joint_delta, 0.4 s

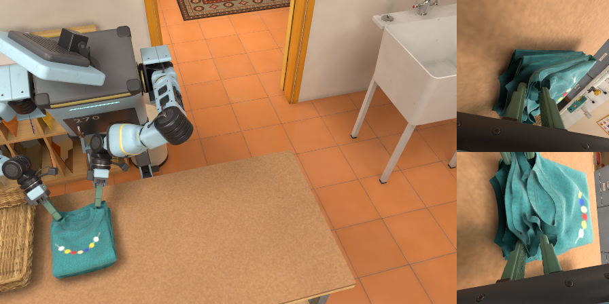R joints 95 70 -84 141 -139 52 -26, 444 -188 870, 57 41 -71, 72 17 67, 22. L joints 130 4 -117 128 -146 79 53, 423 -52 870, 69 -29 -66, 72 18 67, 22. Torso joints 373. Base. Camera 1325 190 2048, -64 17 -75, 25 97 0

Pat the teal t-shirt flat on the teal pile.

R507502502503528509495500 L499503506503509496499500 B500500500
